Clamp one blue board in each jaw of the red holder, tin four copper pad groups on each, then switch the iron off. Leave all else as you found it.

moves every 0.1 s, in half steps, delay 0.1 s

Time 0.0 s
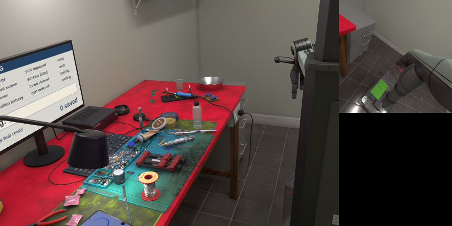C524 R640634596500600500547500588115t519487648i527625649m505626650r484626645e633616491

hold
R500496500
R500490500e500490500
R500480500e500478500
R500470500e501468498
R500462500e500462500
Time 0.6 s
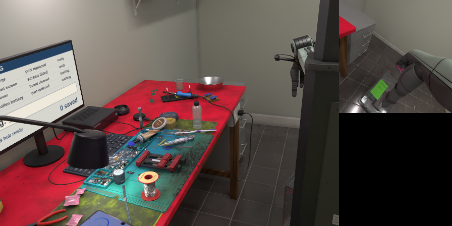C524 R640631596500600500547500588115t519487648i527625649m505626650r484626645e633613491

R500452500e500458503
R501448498e499458504
R501454498e500460503
R500460500e500460500
R500460500e500460500
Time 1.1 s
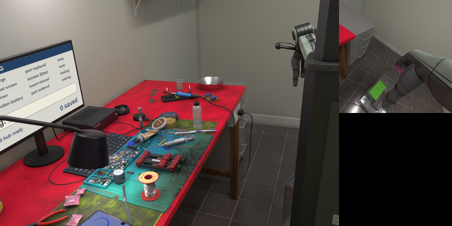C524 R640618596500600500547500588115t519487648i527625649m505626650r484626645e633602492

R500462500e500460500
R500462500e500460500
R500462500e500460500
R500460500e500460500
R500462500e500460500
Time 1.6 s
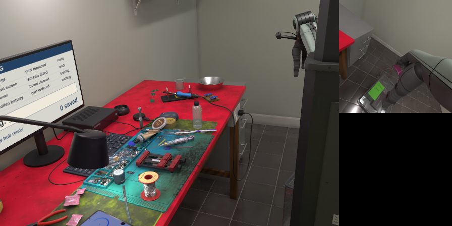C524 R640606596500600500547500588115t519487648i527625649m505626650r484626645e633589492

R500460500e500460500
R500462500e500460500
R500460500e500460500
R500460500e500460500
R500460500e500460500
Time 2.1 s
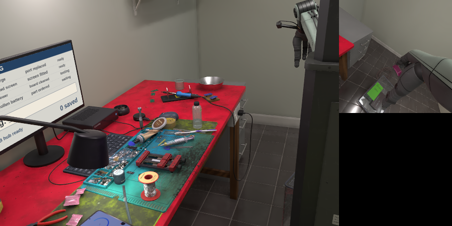C524 R640596596500600500547500588115t519487648i527625649m505626650r484626645e633580492

R500460500e500460500
R500460500e500460500
R500460500e500460500
R500460500e500460500
R500462500e501460498
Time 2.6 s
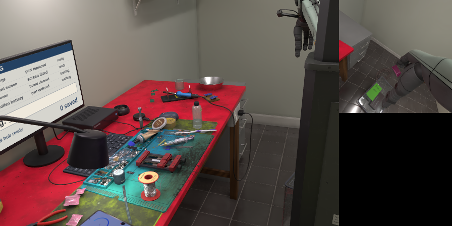C524 R640585596500600500547500588115t519487648i527625649m505626650r484626645e633569492

R500468500e501460496
R501478498e500468493
R501488498e501482496
hold
hold
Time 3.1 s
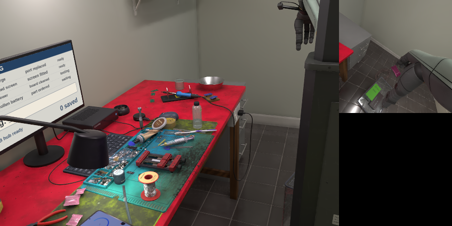C524 R640579596500600500547500588115t519487648i527625649m505626650r484626645e633560491

hold
hold
hold
B500500501
B500500505
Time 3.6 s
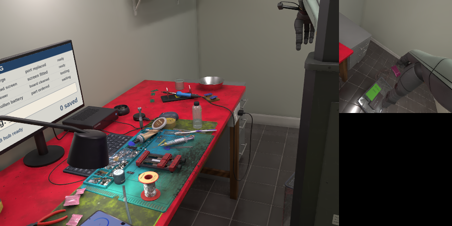C524 R640578596500600500547500588115t519487648i527625649m505626650r484626645e633560491

B500500510
B500500516
B500500521
R497500500 B500500527
B500500531
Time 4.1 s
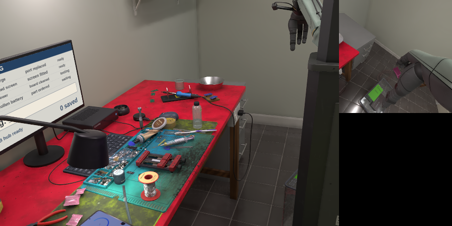C524 R630579597500600500541500591115t519487648i527625649m505626650r484626645e630560491

B500500536
B500500540
B500500544
B500500548
B500500553
